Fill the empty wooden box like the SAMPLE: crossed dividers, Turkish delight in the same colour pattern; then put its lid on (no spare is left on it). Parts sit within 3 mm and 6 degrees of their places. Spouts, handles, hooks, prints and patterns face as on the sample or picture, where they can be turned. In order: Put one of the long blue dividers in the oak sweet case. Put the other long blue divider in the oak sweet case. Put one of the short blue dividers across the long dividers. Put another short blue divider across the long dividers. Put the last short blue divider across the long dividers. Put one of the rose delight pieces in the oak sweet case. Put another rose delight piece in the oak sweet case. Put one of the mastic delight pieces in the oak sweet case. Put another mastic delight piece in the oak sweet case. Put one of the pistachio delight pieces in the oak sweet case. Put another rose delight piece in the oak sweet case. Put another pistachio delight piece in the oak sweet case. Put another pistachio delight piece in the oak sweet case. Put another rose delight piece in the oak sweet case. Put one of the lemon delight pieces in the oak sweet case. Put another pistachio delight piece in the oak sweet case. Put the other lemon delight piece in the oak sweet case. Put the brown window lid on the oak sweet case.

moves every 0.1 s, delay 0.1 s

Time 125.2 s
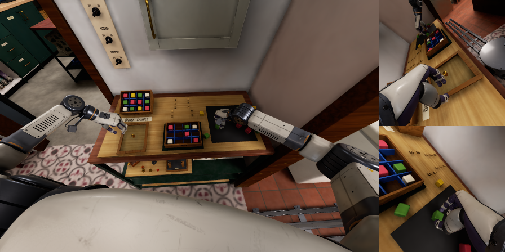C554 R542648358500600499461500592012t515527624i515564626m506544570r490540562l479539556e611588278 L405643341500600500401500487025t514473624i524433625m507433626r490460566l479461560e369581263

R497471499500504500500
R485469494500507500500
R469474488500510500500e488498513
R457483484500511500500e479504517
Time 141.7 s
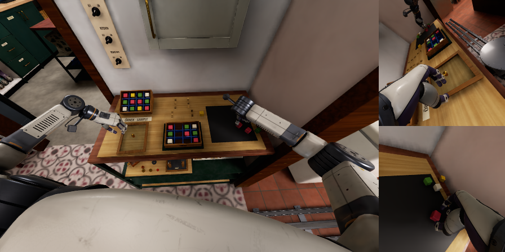C554 R574645360499600500579501561020t515522624i515572625m506543574r490540566l479539560e607590280 L405643341500600500401500487025t514473624i524433625m507433626r490460566l479461560e369581263

R500500500
hold
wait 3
R499504500500501500500
R498507500
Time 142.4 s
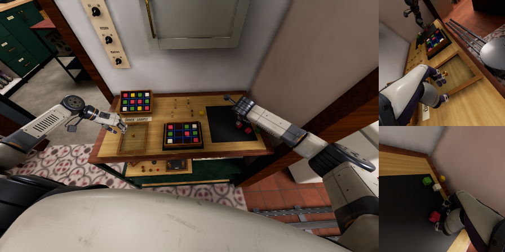C554 R574645360500600500579500561020t515522624i515572625m506543574r490540566l479539560e607591280 L405643341500600500401500487025t514473624i524433625m507433626r490460566l479461560e369581263

R498510500
R500509500
R500507500
hold
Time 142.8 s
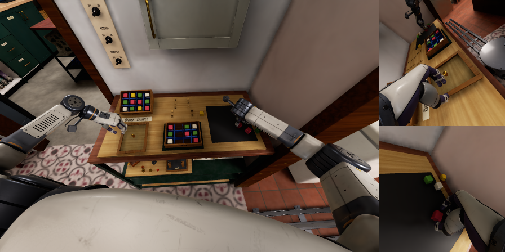C554 R574648360500600500580500560020t515522624i515572625m506543574r490540566l479539560e606592279 L405643341500600500401500487025t514473624i524433625m507433626r490460566l479461560e369581263

hold
Rt500505500i500495500
hold
Ri500495500
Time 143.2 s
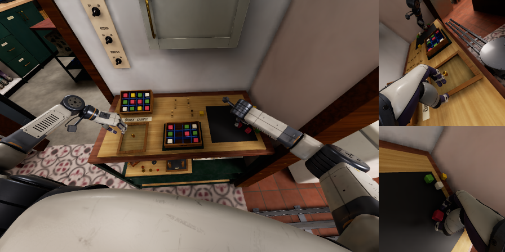C554 R573649360500600500580500560017t515524624i515570625m506543574r490540566l479539560e606592280 L405643341500600500401500487025t514473624i524433625m507433626r490460566l479461560e369581263

Rt500504500i500495500
Rt500504500i500495500
Rt500499500i500499500
Rt500504499i500495499m500500499r500500499l500500499
Rm500500497r500500497l500500497
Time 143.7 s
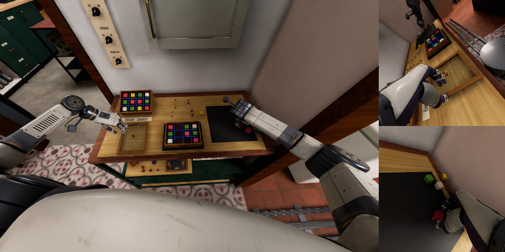C554 R573649360500600500580500560012t515527624i515566626m506543574r490540566l479539559e606592280 L405643341500600500401500487025t514473624i524433625m507433626r490460566l479461560e369581263

R501499500t501507499i501494499
R500495500m500500497r500500497l500500498
R500489500m500500497r500500497l500500498
R500480500500498500500i500494498m500500497l500501498
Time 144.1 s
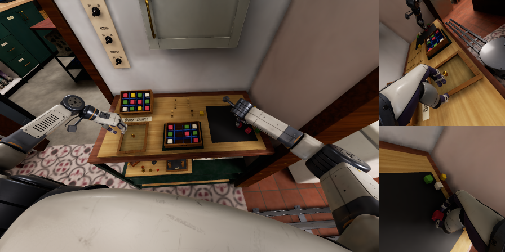C554 R573647360500600500580500560011t515528625i516565626m507543570r490540562l479540556e606592280 L405643341500600500401500487025t514473624i524433625m507433626r490460566l479461560e369581263

R497472499500494500500t500505499r500501498
R481473496500489500500e504488505
R461479493500486500500
R447486491500484500500
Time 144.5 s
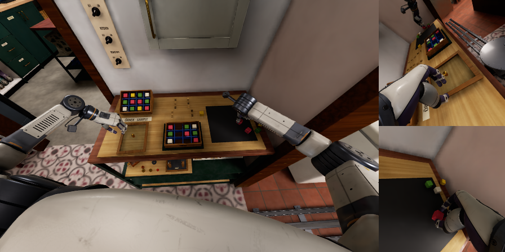C554 R569638359500600500573500568011t515528625i515565625m507543568r490541560l478541555e608589280 L405643341500600500401500487025t514473624i524433625m507433626r490460566l479461560e368581263

R441490490500483500500
R440494489499483500500e480502514
R441497489499483500500e478502515
R441497489500483500500e476502515
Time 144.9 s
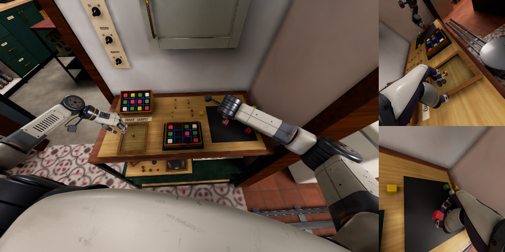C554 R544634354500600499554500584011t515528625i515565625m507543568r490541560l478541555e600589286 L405643341500600500401500487025t514473624i524433625m507433626r490460566l479461560e369581263

R440499489500483500500e474503515
R440499489500483500500
R440500489500483501500
R440500489500482501500
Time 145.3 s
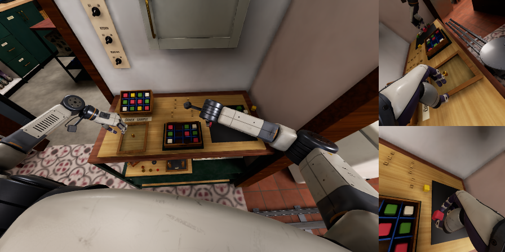C554 R520634350500600500533500594011t515528625i515565625m507543568r490541560l478541555e588590292 L405643341500600500401500487025t514473624i524433625m507433626r490460566l479461560e369581263

R440501489500482501500e466501513
R440502489500483500500e464499513
R441504489500483500500e464500511
R448510490500484500500e468503506
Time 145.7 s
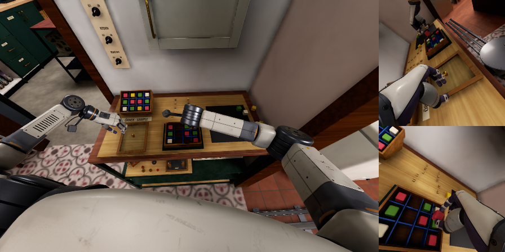C554 R496634345500600500510500600011t515528625i515565625m507543568r490541560l478541555e574591297 L405643341500600500401500487025t514473624i524433625m507433626r490460566l479461560e369581263

R457515492500486501500e474505502
R474523495500490501500
R490526498
R500523500500498500500
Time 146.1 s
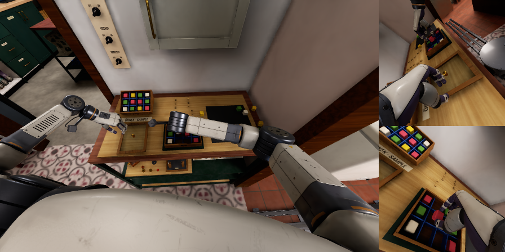C554 R485643343500600499495501600011t515528625i515565625m507543568r490541560l478541555e567594296 L405643341500600500401500487025t514473624i524433625m507433626r490460566l479461560e369581263

R501515500t500504499i501496499
R501507500t500501500i500499500
Rt500499500i500501500
Rt500497500i500503500
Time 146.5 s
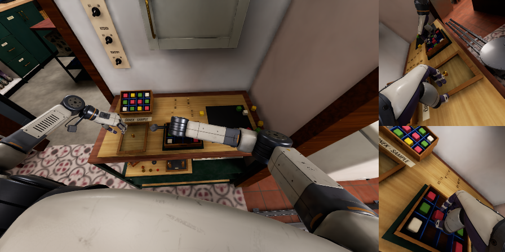C554 R485647343500600499494501600013t515527625i515566626m507543568r490541560l478541555e567596295 L405643341500600500401500487025t514473624i524433625m507433626r490460566l479461560e369581263

R500500500t500496500i500504500
Ri500503500
Rt500499500m500500502r500500502l500500502
Rl500499502
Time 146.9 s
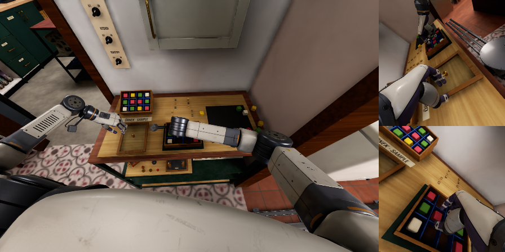C554 R485647343500600499495501600018t515523625i515569626m507543568r490541561l478541555e567596295 L405643341500600500401500487025t514473624i524433625m507433626r490460566l479461560e369581263

Rm500500504l501498503
Rm500500502r500500502l501499503
Rm500500502l500500502
Rm500500502r500500502
Rr500500502l500500501
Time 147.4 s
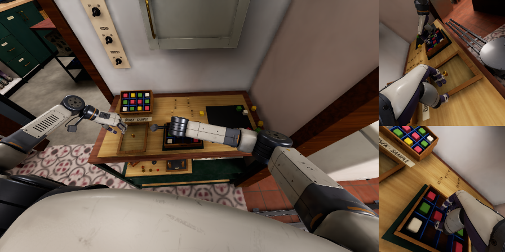C554 R485647343500600499495501600018t515524625i515570626m507543573r490541564l478539559e567596295 L405643341500600500401500487025t514473624i524433625m507433626r490460566l479461560e369581263

Rm499501502
R500496500r500499501
R500490500
R504485500503500500500
R512484499508500501500
